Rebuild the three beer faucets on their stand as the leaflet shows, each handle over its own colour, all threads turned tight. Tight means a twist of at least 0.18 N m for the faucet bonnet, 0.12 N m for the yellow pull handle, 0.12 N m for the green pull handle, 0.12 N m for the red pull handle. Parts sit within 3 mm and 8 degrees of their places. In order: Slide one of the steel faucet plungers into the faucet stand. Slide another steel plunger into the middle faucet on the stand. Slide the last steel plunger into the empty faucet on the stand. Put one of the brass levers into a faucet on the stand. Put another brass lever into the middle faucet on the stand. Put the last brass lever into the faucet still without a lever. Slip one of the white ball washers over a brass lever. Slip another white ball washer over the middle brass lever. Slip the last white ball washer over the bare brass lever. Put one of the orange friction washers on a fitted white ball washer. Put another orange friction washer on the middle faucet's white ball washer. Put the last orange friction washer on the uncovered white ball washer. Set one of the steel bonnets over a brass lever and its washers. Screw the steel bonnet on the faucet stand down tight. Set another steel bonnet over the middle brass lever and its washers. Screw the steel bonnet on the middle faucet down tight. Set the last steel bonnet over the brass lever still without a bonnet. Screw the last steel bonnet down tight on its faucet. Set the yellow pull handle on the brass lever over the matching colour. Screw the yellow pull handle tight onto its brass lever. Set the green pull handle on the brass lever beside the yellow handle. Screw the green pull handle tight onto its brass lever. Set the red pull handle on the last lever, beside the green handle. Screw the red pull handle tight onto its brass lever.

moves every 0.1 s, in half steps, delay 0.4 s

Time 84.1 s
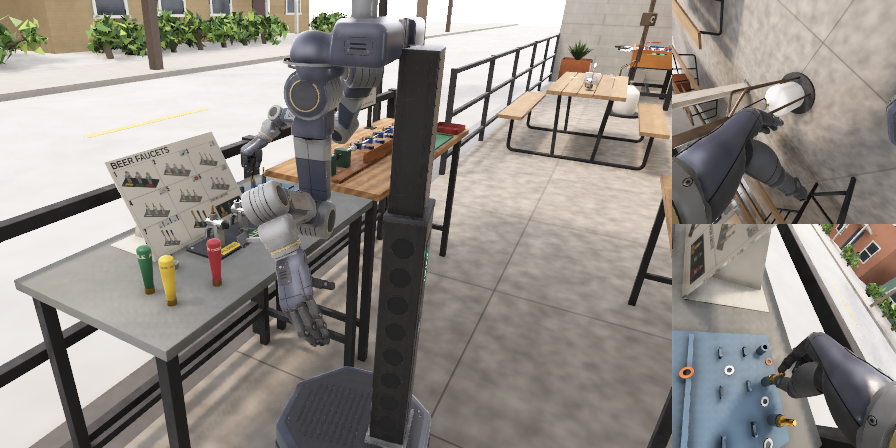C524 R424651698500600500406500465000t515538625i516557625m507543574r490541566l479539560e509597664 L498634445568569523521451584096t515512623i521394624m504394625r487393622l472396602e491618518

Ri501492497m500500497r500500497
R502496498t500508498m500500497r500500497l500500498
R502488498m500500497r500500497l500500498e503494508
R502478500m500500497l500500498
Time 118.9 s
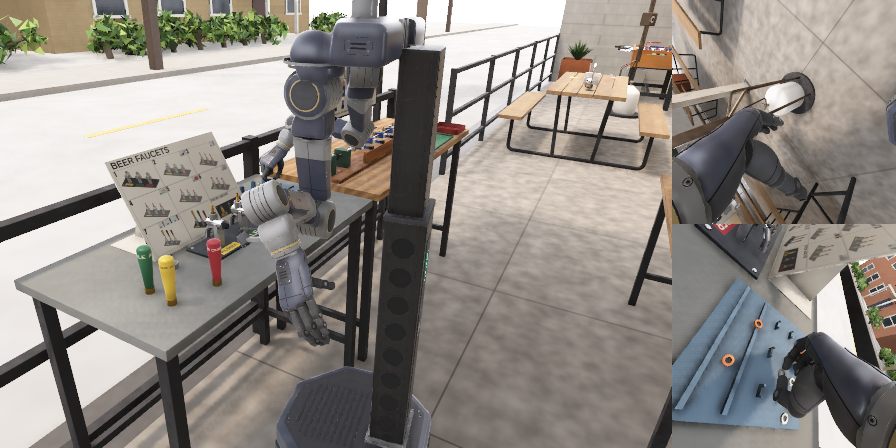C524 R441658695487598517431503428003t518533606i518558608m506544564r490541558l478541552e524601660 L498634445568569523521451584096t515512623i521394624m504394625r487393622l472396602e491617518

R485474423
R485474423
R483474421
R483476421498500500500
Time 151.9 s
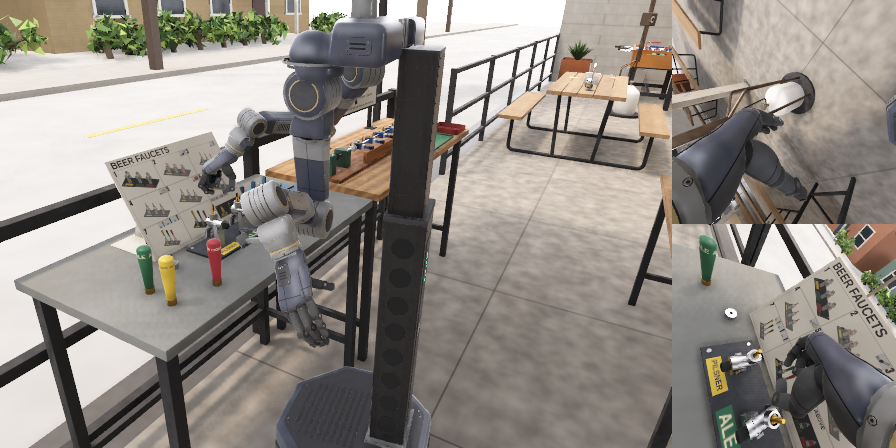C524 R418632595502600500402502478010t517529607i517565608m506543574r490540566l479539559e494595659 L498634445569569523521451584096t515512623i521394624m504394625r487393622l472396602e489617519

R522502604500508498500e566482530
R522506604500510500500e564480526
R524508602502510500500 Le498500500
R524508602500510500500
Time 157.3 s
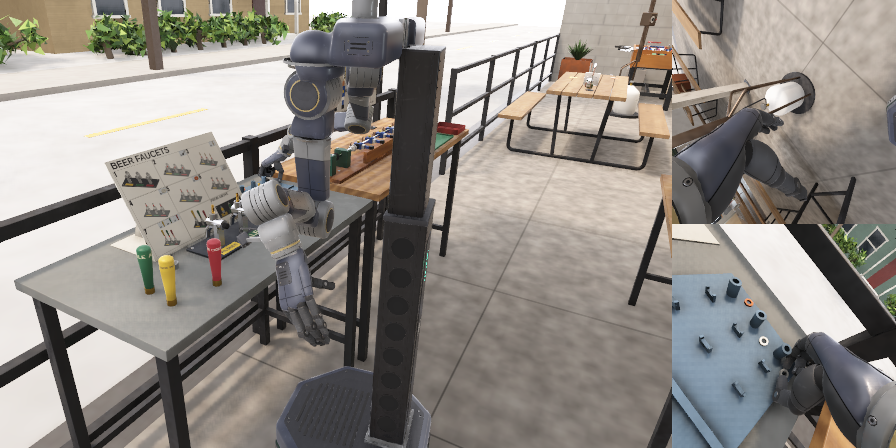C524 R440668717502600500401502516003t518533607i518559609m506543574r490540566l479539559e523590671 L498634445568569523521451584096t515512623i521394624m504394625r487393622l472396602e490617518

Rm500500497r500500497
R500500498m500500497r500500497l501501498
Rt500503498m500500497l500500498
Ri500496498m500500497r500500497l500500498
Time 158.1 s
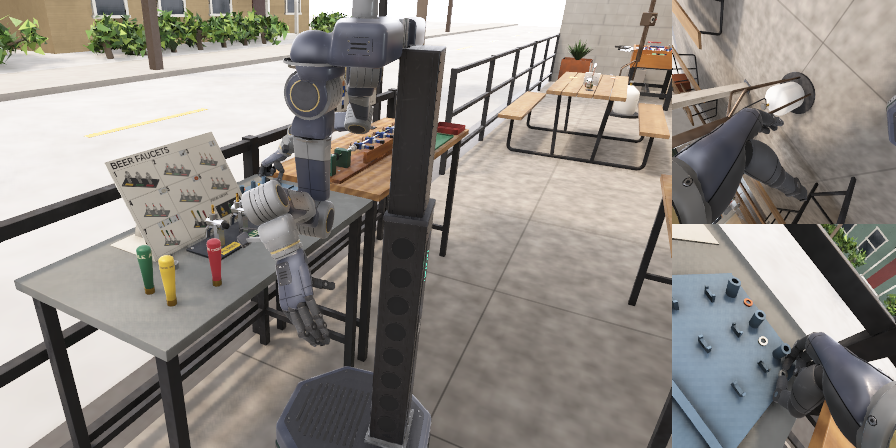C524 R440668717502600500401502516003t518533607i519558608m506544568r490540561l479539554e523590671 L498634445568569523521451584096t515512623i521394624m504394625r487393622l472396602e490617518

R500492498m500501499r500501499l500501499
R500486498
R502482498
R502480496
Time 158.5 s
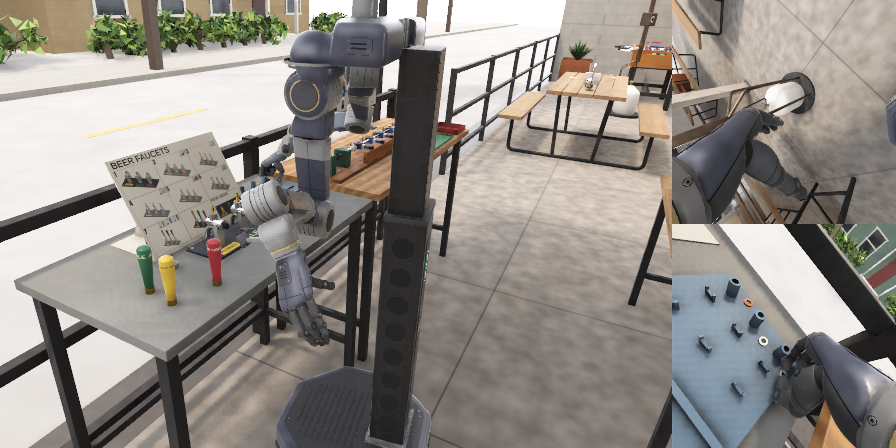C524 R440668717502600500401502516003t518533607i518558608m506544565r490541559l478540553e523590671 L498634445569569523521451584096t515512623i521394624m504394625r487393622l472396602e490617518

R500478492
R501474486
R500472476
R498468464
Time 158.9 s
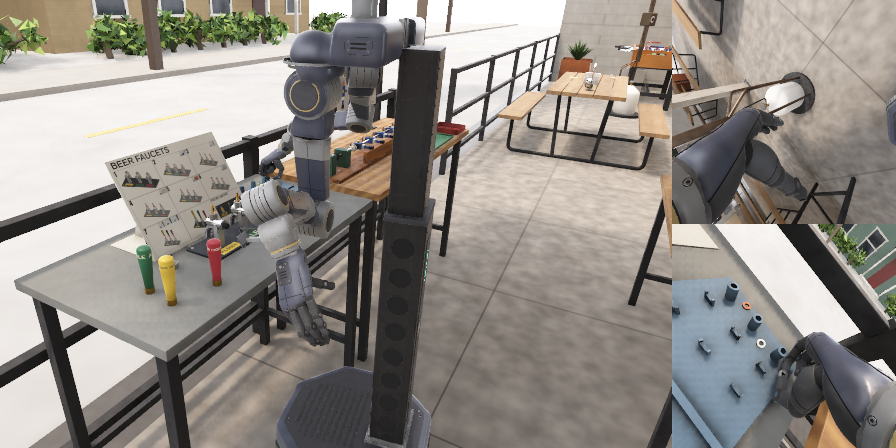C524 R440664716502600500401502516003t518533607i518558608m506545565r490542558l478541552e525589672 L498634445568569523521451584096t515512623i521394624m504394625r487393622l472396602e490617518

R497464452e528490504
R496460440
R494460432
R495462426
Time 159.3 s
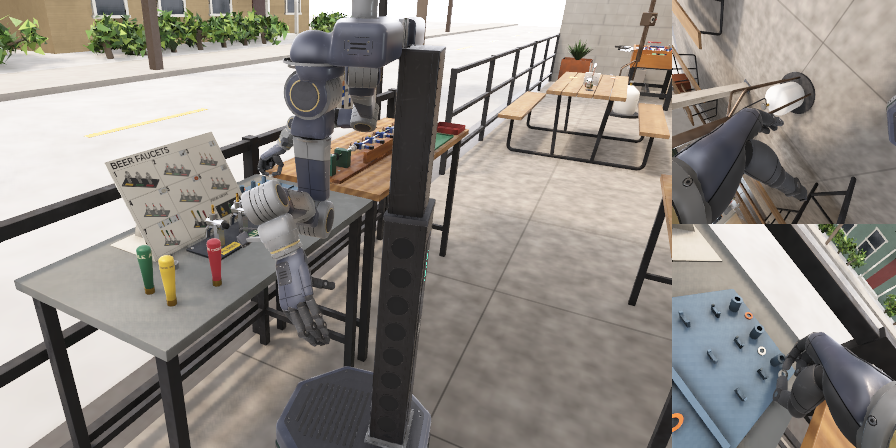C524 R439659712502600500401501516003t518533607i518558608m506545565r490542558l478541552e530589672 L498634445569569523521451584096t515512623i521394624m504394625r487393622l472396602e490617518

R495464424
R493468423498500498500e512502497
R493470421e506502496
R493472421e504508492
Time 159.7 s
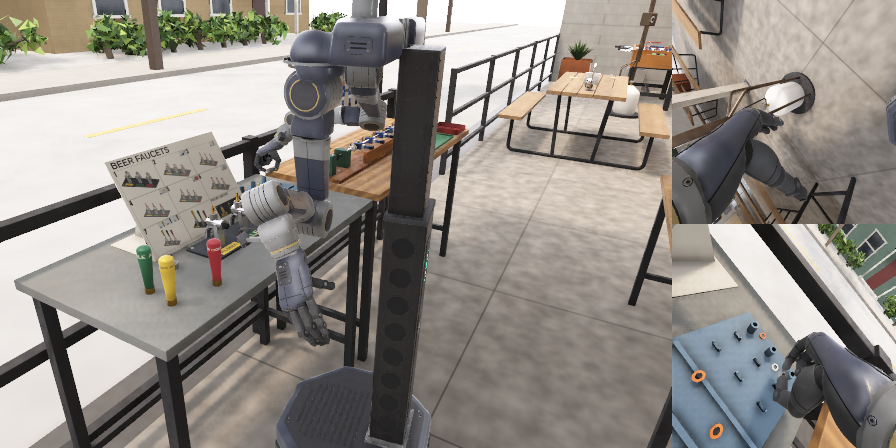C524 R438650697501600500401501516003t518533607i518558608m506545565r490542558l478541552e537588671 L498634445569569523521451584096t515512623i521394624m504394625r487393622l472396602e489617519

R493476419e501514488
R495478420e497516488
R495478420e493516490
R493480417 Le500500500
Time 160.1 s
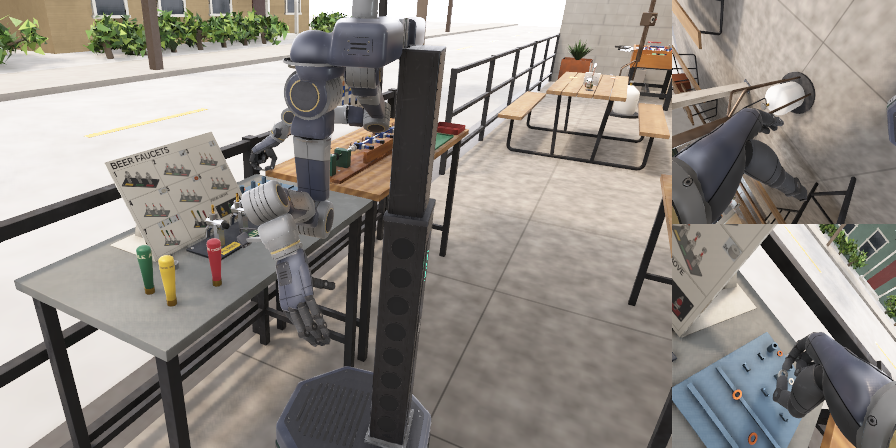C524 R436643680502600500401502516003t518533607i518558608m506545565r490542558l478541552e539589670 L497634445568569523521451584096t515512623i521394624m504394625r487393622l472396602e490617518

R493480417
R493482419
R493484417
R495484418
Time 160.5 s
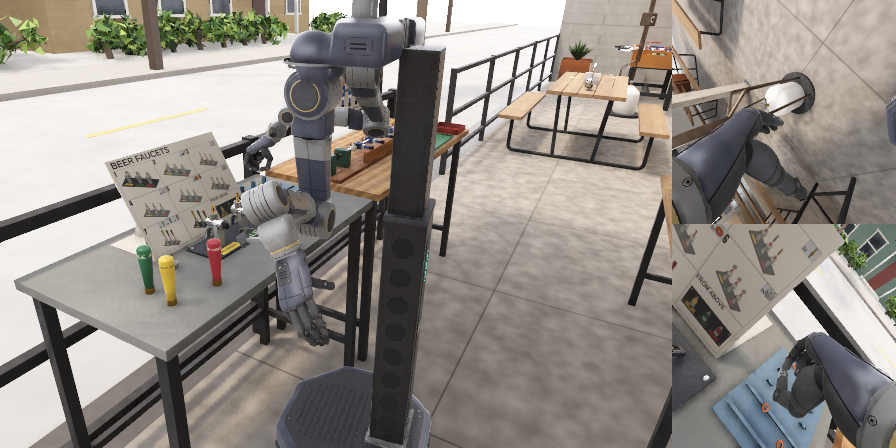C524 R435639662502600500401502516003t518533607i518558608m506545565r490542558l478541552e537593667 L498634445569569523521451584096t515512623i521394624m504394625r487393622l472396602e490618518

R495486420
R495488420e461518486
R493488417e455516485
R493488417
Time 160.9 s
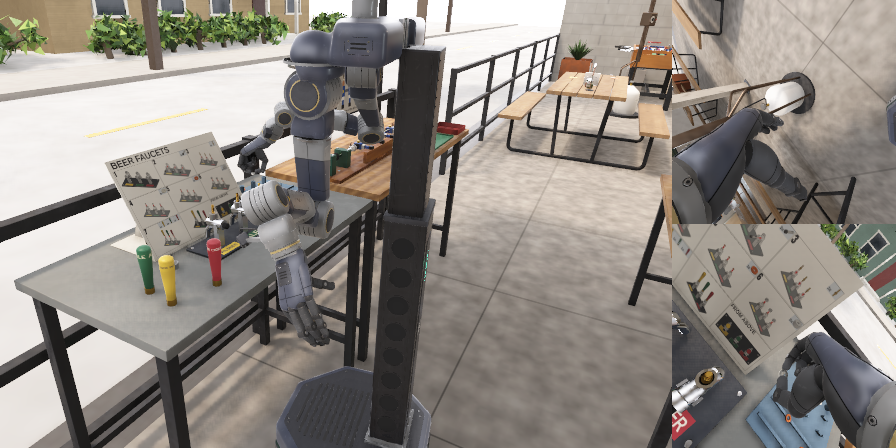C524 R433635644502600500401502516003t518533607i518558608m506545565r490542558l478541552e532598663 L498634445569569523521451584096t515512623i521394624m504394625r487393622l472396602e490617518

R495490418
R495492420
R495494424
R496496432e453510477
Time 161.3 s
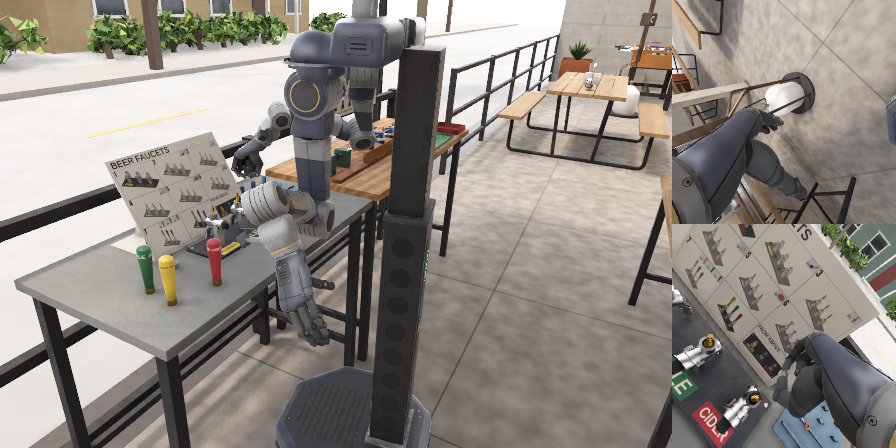C524 R431633626502600500401502516003t518533607i518558608m506545565r490542558l478541552e522602659 L498634445569569523521451584096t515512623i521394624m504394625r487393622l472396602e490617518

R498498444
R497500458
R498500468
R500502476
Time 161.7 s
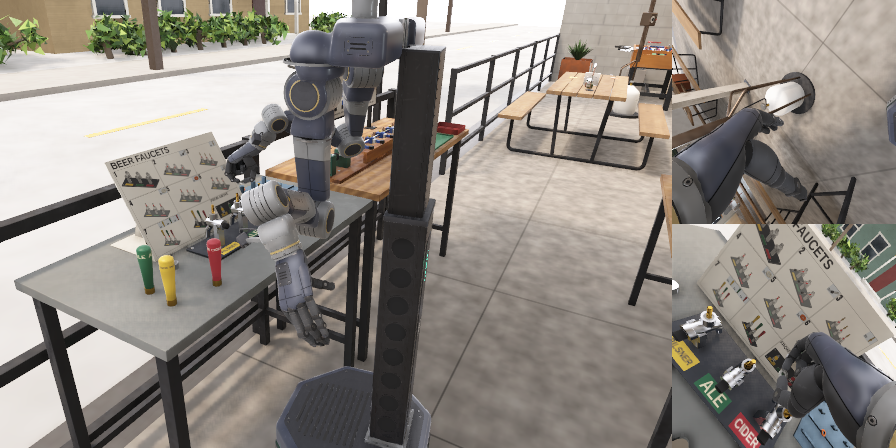C524 R430632609503600500401503516003t518533607i518558608m506545565r490542558l478541552e512606653 L497634445569569523521451584096t515512623i521394624m504394625r487393622l472396602e490618518

R501504484
R502504492
hold
R502498500
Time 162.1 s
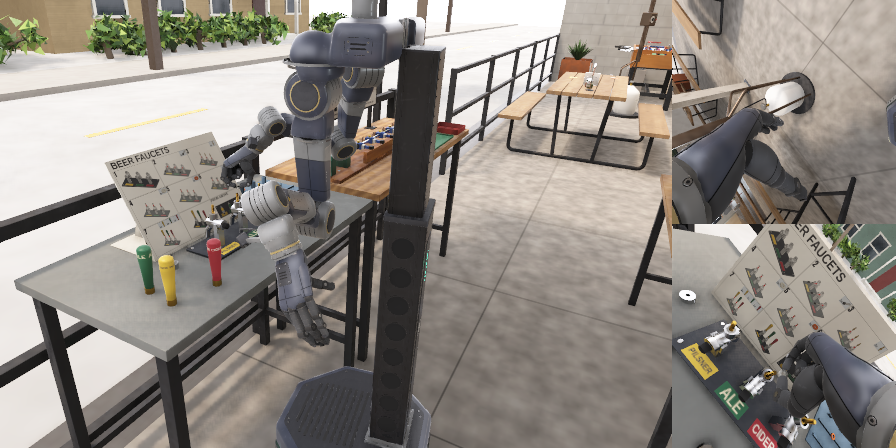C524 R429632601503600500401503516003t518533607i518558608m506545565r490542558l478541552e507607649 L498634445569569523521451584096t515512623i521394624m504394625r487393622l472396602e491618518

hold
hold
hold
hold
hold
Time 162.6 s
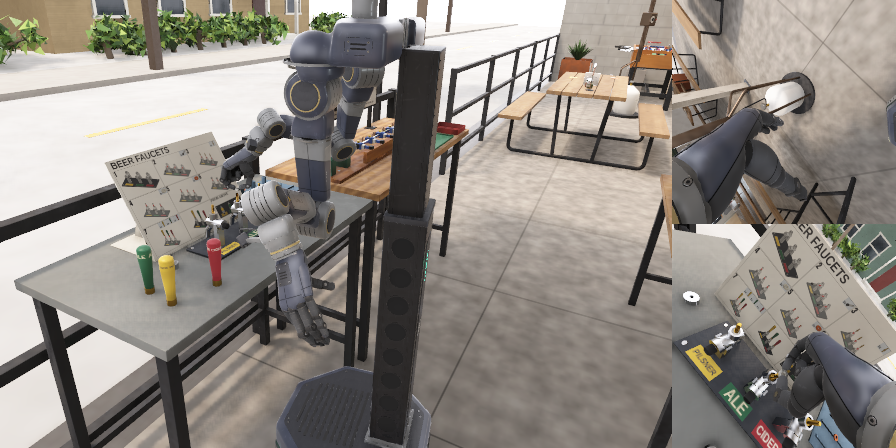C524 R429632600502600500401502516003t518533607i518558608m506545565r490542558l478541552e506607649 L498634445569569523521451584096t515512623i521394624m504394625r487393622l472396602e491618518

R504500502
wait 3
R500508500
R498514502
R500512502
R500508502
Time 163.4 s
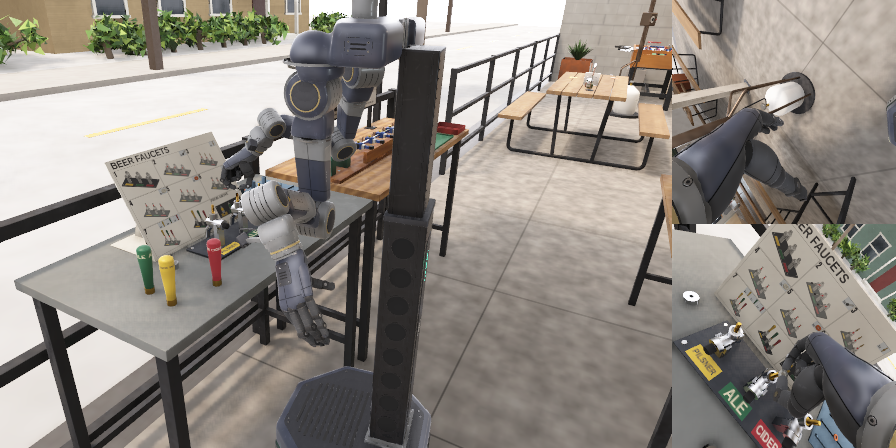C524 R429632600502600500401502516003t518533607i518558608m506545565r490542558l478541552e507607649 L498634445569569523521451584096t515512623i521394624m504394625r487393622l472396602e490618518

R500506502
R502504502
R502502502
R502502502t499502498i501495497r500501499
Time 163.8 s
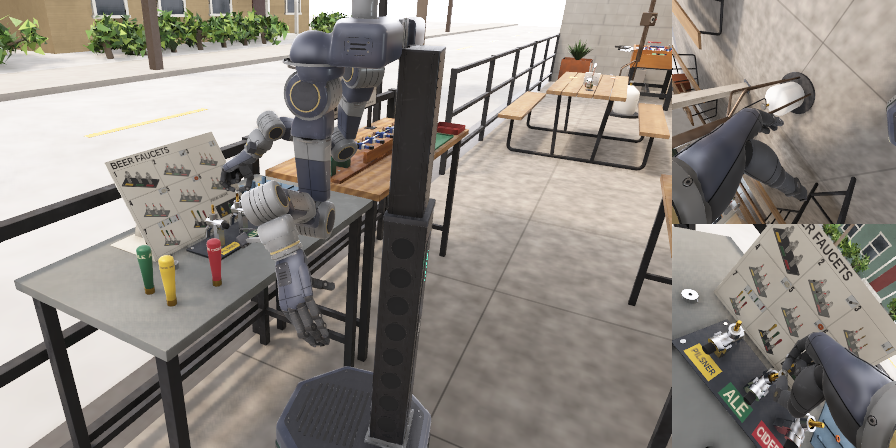C524 R429635600503600500401503516003t518533607i518558608m506545565r490542558l478541552e508608648 L498634445569569523521451584096t515512623i521394624m504394625r487393622l472396602e490618518

R502504502
R502506500
hold
hold
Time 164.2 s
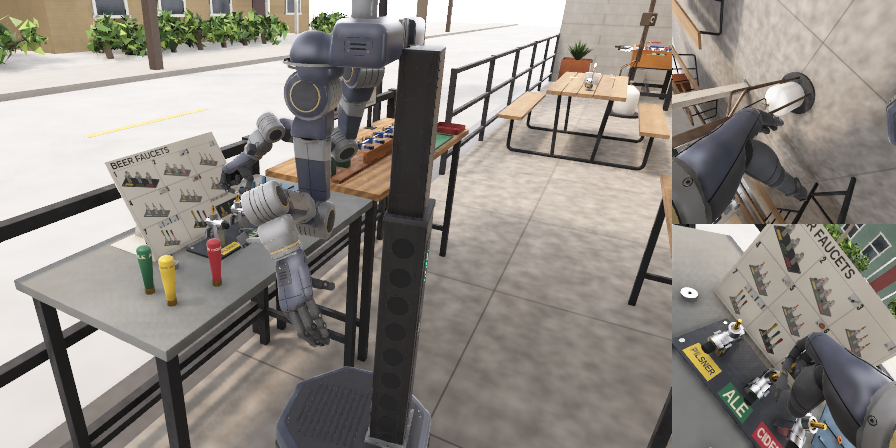C524 R428636601502600500401502516003t518533607i518558608m506545565r490542558l478541552e508608648 L498634445569569523521451584096t515512623i521394624m504394625r487393622l472396602e490618518

hold
hold
hold
R502504500
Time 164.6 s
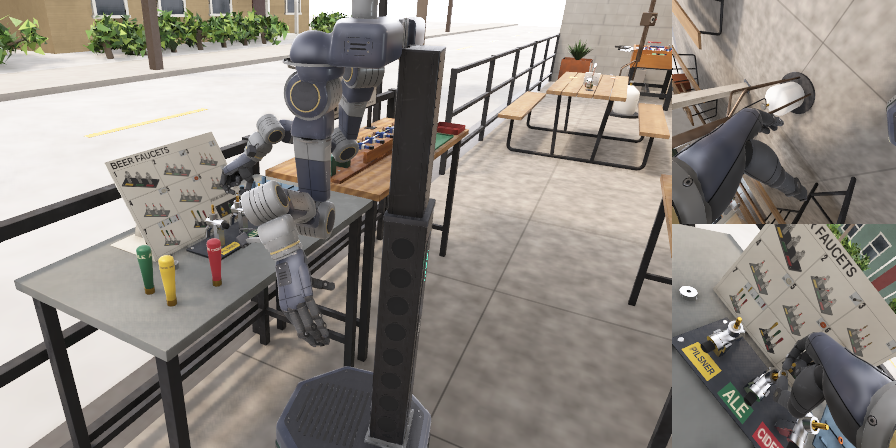C524 R428637601502600500401502516003t517533607i518558608m506545565r490543557l478541552e509608648 L498634445569569523521451584096t515512623i521394624m504394625r487393622l472396602e490618518

R502508500
R502512498
R502514498
R502512500
R502510500
R502508500e498496506
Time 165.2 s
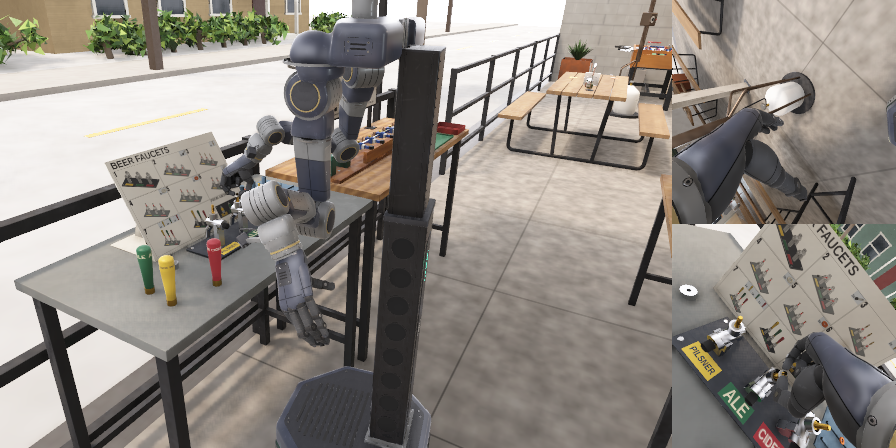C524 R428639601503600500401503516003t517533607i518558608m506545565r490543557l478541552e509608648 L498634445569569523521451584096t515512623i521394624m504394625r487393622l472396602e490618518

R502506500e498496506
R502504500
hold
hold
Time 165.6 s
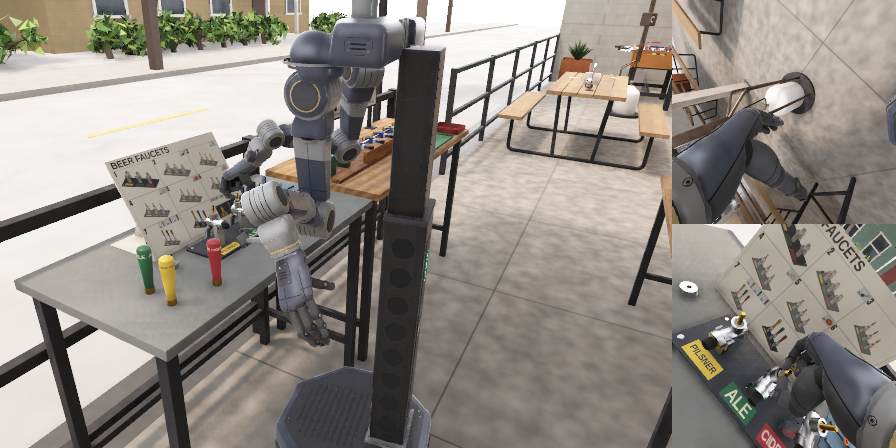C524 R428641601503600500401503516003t517533607i518558608m506545565r490543557l478541552e510608648 L498634445569569523521451584096t515512623i521394624m504394625r487393622l472396602e491618518

R502498500
Rt500502499i501496498
Rt500501500i500499500
Rt500499500i500501500
Rt500498500i500502500
Rt500496500i499504500
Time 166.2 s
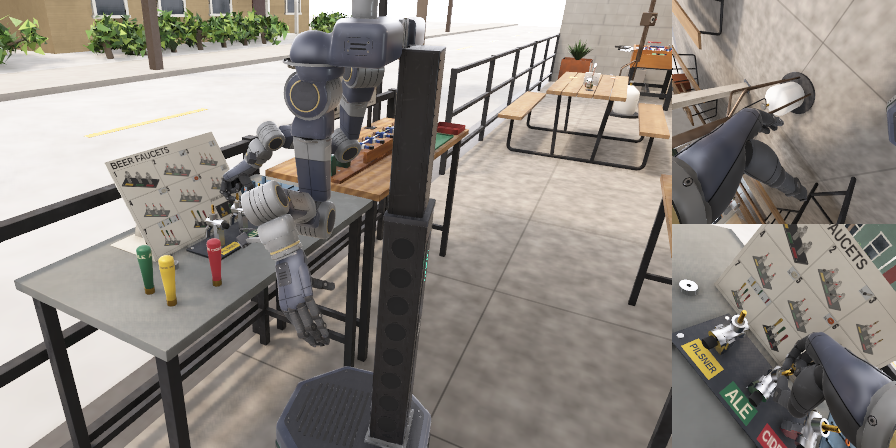C524 R428642601502600500401503516003t517533607i518558608m506545565r490543557l478541552e510608648 L498634445569569523521451584096t515512623i521394624m504394625r487393622l472396602e491618518

Ri499506500m500499504r500498503l501498502
Rm500500506r500498504l501497503
Rm500499507l500499505
Rm500500505r500500502l500500504
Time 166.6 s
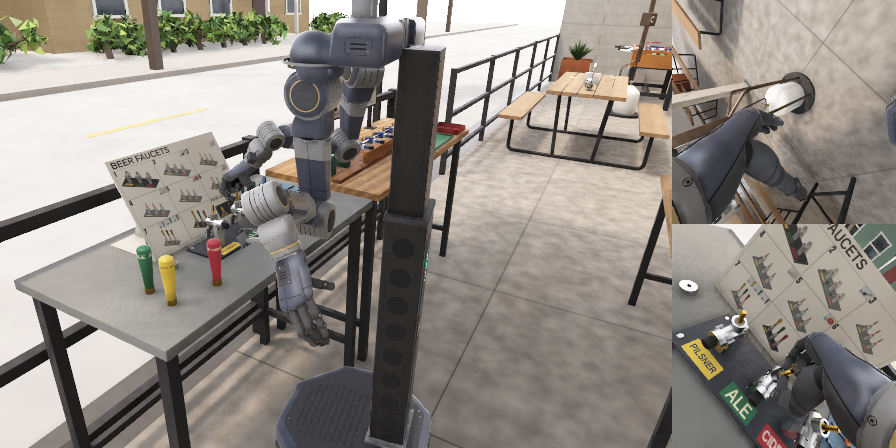C524 R428642601502600500401502516005t517532607i518560608m506545565r490543557l478541552e510608648 L498634445569569523521451584096t515512623i521394624m504394625r487393622l472396602e491618518

Rm500500502r500500502
Rm500500502r500500502l500500502
Rm500500501r500500502
Rr500500502
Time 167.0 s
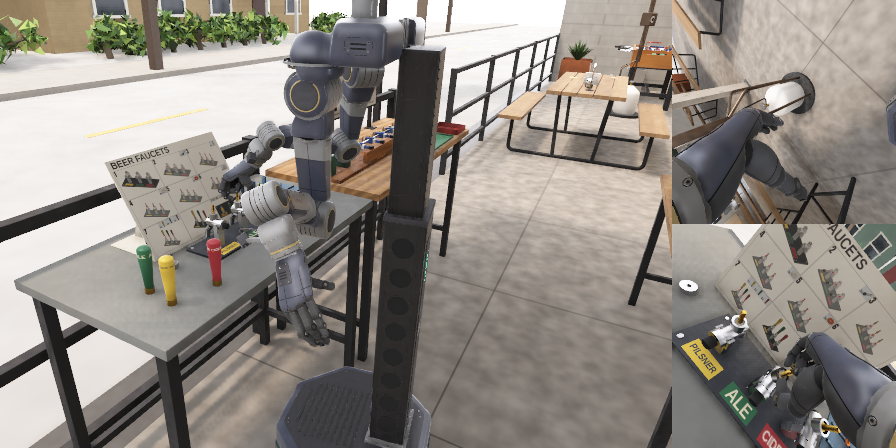C524 R428642601502600500401502516010t517529607i517565608m506544571r490541561l478539556e510608648 L498634445569569523521451584096t515512623i521394624m504394625r487393622l472396602e491618518

R502496500r500500502
R502480500
R502464502l501500501
R503458516502498498500r500500501
R504460536m500500501
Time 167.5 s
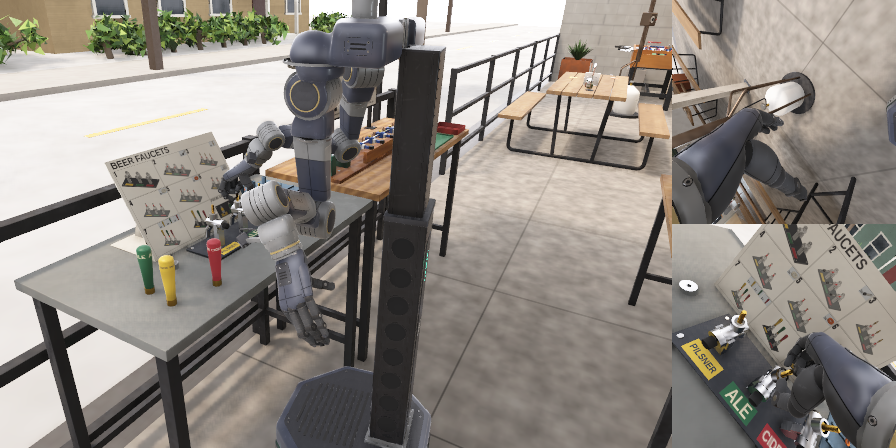C524 R428642601502600500401503516011t517529607i517565608m506543573r490541564l478539559e510608648 L498634445569569523521451584096t515512623i521394624m504394625r487393622l472396602e491618518

R504468562502500498500
R505476584504500498500e528480538
R506482599506500498500e535476542
R505488605506500498500e540476539
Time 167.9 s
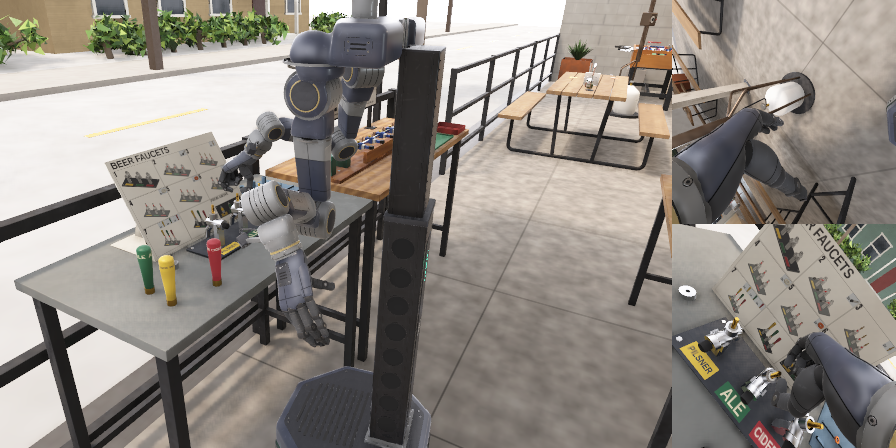C524 R428633604503600500401503515010t517529607i517565608m506543574r490541566l479539559e508606651 L497634445569569523521450584096t515512623i521394624m504394625r487393622l472396602e491618518

R505494605504500498500e542478535
R506500603504500498500e540478531 Le502500498
R506504603506500498500e538478526
R505510605506500498500e535478522
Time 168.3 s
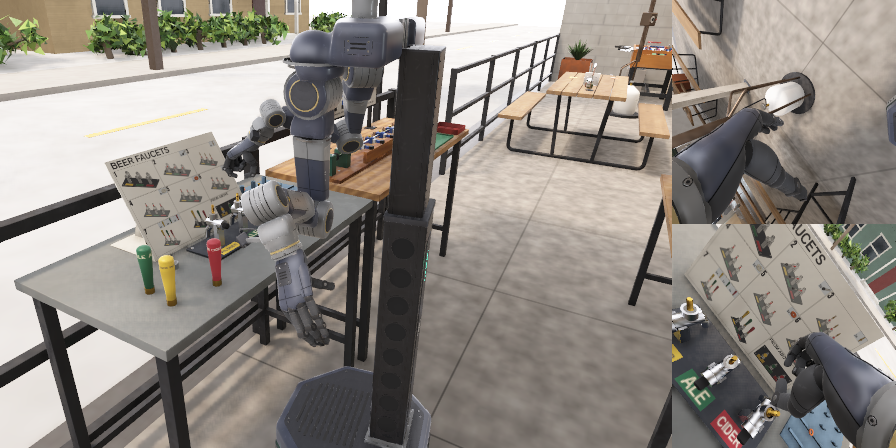C524 R429629625504600504401504515010t517529607i517565608m506543574r490541566l479539559e516602659 L497634445568569523521451584096t515512623i521394624m504394625r487393622l472396602e490617519

R506516603506500498500e531480518
R506520601506500498500e527480516
R506526599506500498500e521482515
R506532599506500498500e515484513
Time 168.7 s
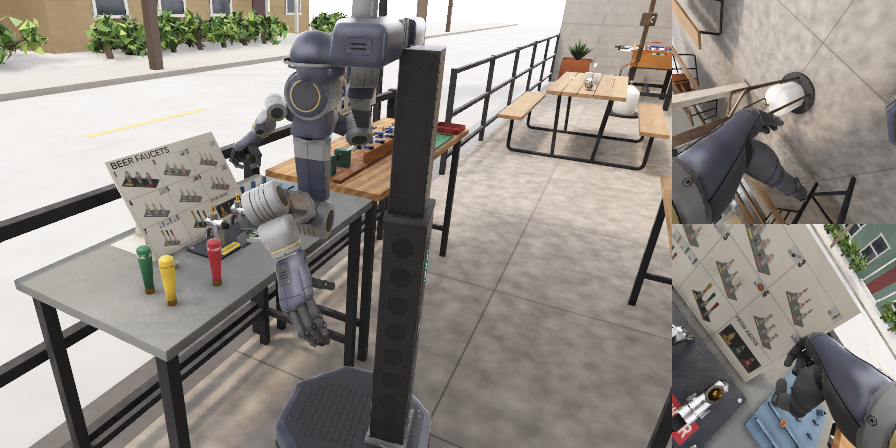C524 R430631649506599508401505515010t517529607i517565608m506543574r490541566l479539559e525597665 L498634445569569523521451584096t515512623i521394624m504394625r487393622l472396602e490618518

R506540595506500498500e511488509
R504546590506500498500e503490508
R505554586506500498500e498494506
R505558580506500500500e494496504
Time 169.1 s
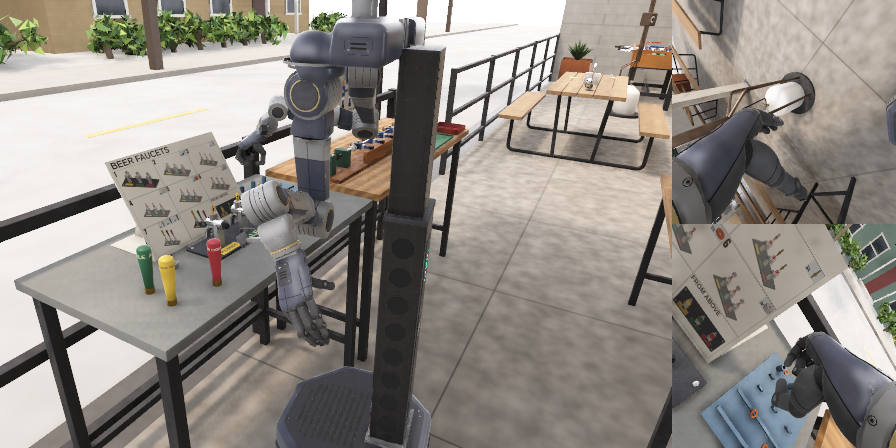C524 R431637671508599512401506515010t517529607i517565608m506543574r490541566l479539560e530593669 L498634445569569523521451584096t515512623i521394624m504394625r487393622l472396602e490618518

R504558566506500500500
R503554550504500498500
R504544536504500498500
R502532524
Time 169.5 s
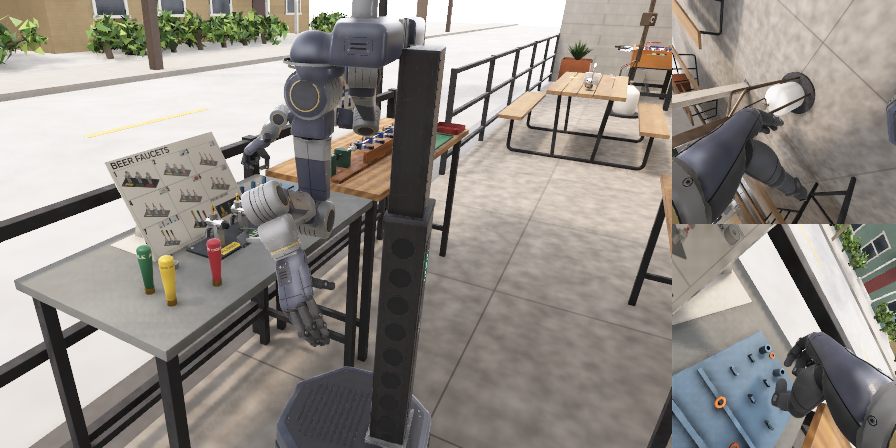C524 R431649691509598516401507516010t517529607i517565608m506543574r490541566l479539560e529591670 L498634445568569523521451584096t515512623i521394624m504394625r487393622l472396602e489617519

R503524514
R501518510
R502508506502500500500
hold
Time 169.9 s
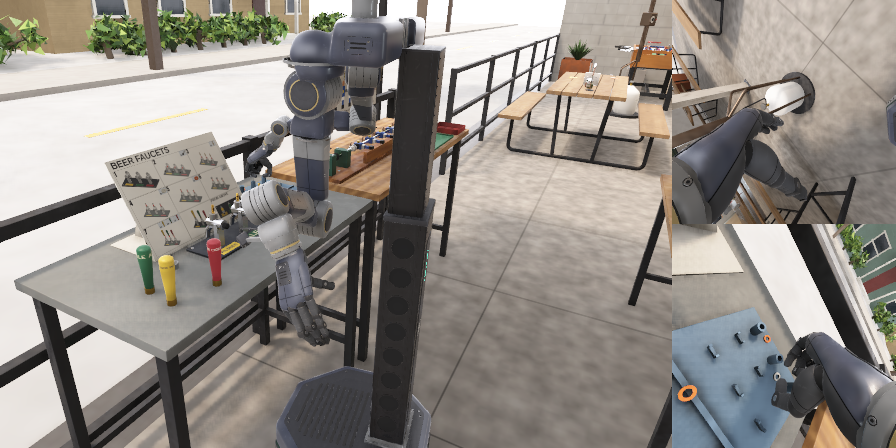C524 R432659701511598519402508516010t517529607i517565608m506543574r490541566l479539560e526591670 L498634445568569523521451584096t515512623i521394624m504394625r487393622l472396602e489617519

R502500498
hold
hold
hold
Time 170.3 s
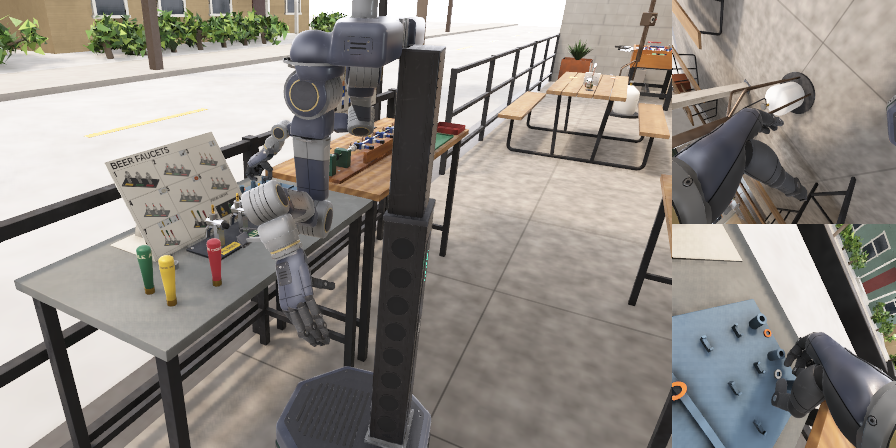C524 R432661702511598519402508516010t517529607i517565608m506543574r490541566l479539560e525592670 L498634445568569523521451584096t515512623i521394624m504394625r487393622l472396602e489617519

hold
hold
R500498496
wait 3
R500504506500500502500
R497510512
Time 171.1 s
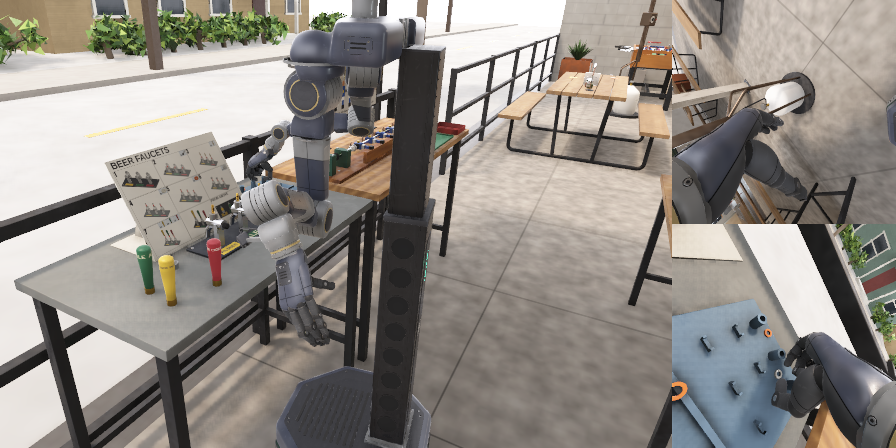C524 R432662702511598519402508516010t517529607i517565608m506543574r490541566l479539560e525592670 L498634445568569523521451584096t515512623i521394624m504394625r487393622l472396602e489617519

R495516512
R496518508
R500516504
R502512500
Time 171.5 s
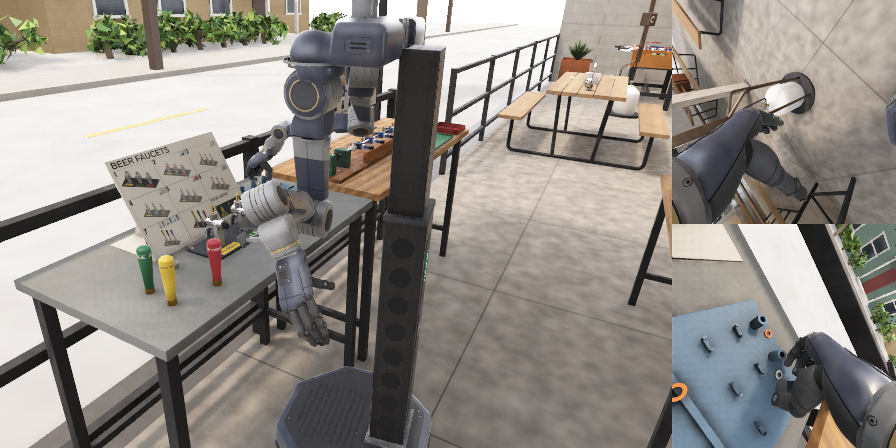C524 R431663703510598519402507516010t517529607i517565608m506543574r490541566l479539560e524592670 L498634445568569523521451584096t515512623i521394624m504394625r487393622l472396602e489617519

R502510498
R500506498
R500502498
hold
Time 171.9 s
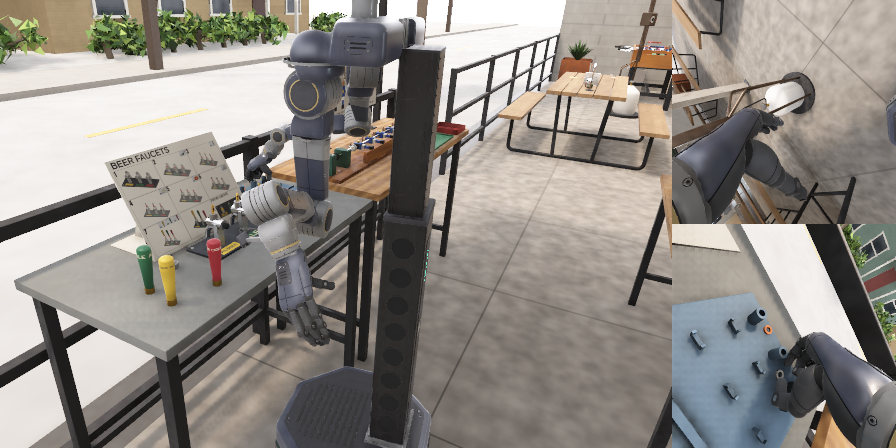C524 R430666705510598519401507516010t517529607i517565608m506543574r490541566l479539560e522592669 L498634445569569523521451584096t515512623i521394624m504394625r487393622l472396602e489617519

hold
Rt500505499i500495500
hold
Rt500504500
Rt500502500i501495500
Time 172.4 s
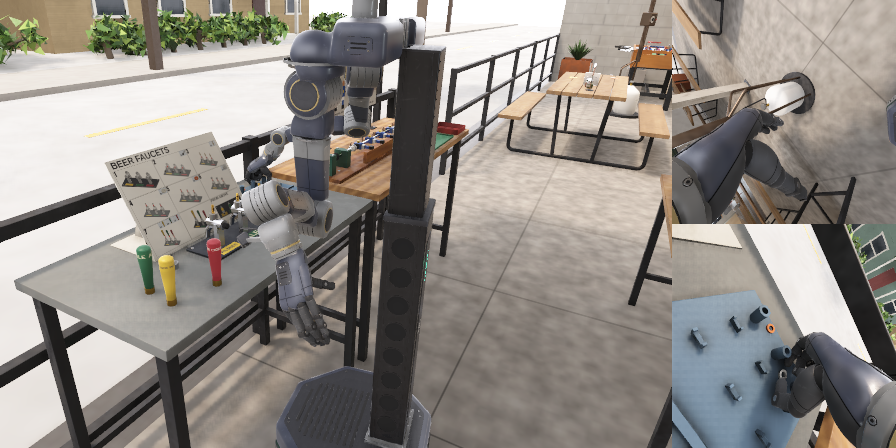C524 R430668705510598519401507516010t517529607i518565608m506543574r490541566l479539560e522593669 L498634445568569523521451584096t515512623i521394624m504394625r487393622l472396602e489617519

Ri501495500
Rt500502500
Rt500499499i500499499
Rt500502498i500497498m500500498r500500498l500500499
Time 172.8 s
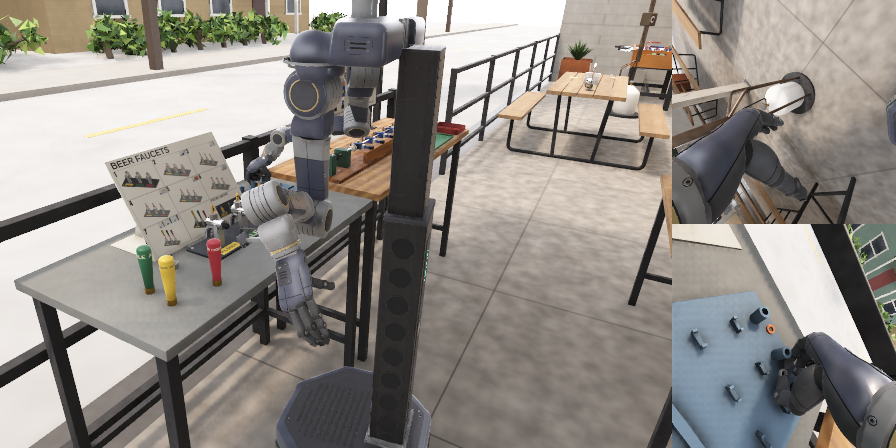C524 R430668705510598519401507516003t517534606i518560608m506543574r490541566l479539560e522593669 L498634445569569523521451584096t515512623i521394624m504394625r487393622l472396602e489617519

Rt501502498m500500497r500500497l500500497
Rt501503499i501496499m500500497
Rm500500497r500500497l501500497
Rt500504499m500500497r500500497
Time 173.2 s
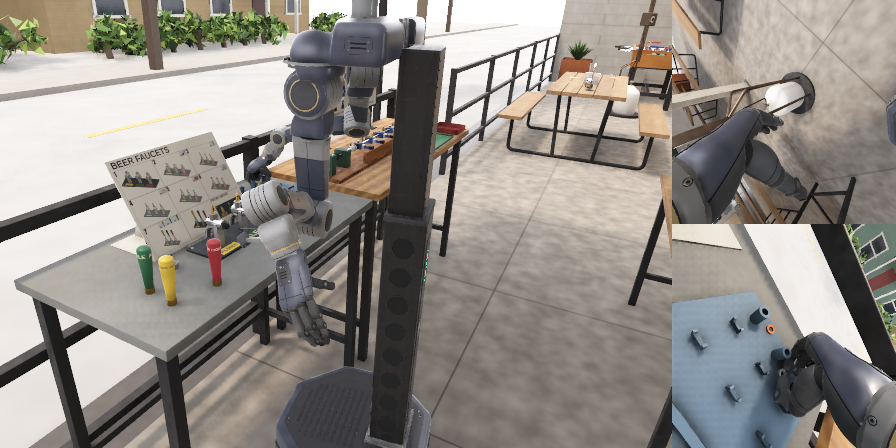C524 R430668705510598519401507516003t517533606i518559607m506543574r490541565l479539559e522593669 L498634445568569523521451584096t515512623i521394624m504394625r487393622l472396602e489617519

Rt500504498m500500497l500501498
R502498498m500500497r499500497l500500498
R504494498
R504490500i500495498m500500497r500501498l500501498
